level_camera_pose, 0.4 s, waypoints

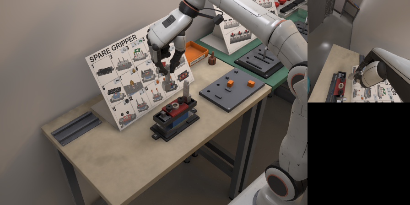R 17 677 911, 0 100 2, -94 0 -35, 0, tips 21 53 176, 23 77 177, 9 64 89, -15 61 79, -31 59 72. Base. Camera 942, -3 67 74, 100 4 0
R504669478500600502406500465000t500500500i500500500m500500500r500500500l500500500 B500500500

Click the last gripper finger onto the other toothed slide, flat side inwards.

R502669471500600501420501440000t502520493i503480492l501500500
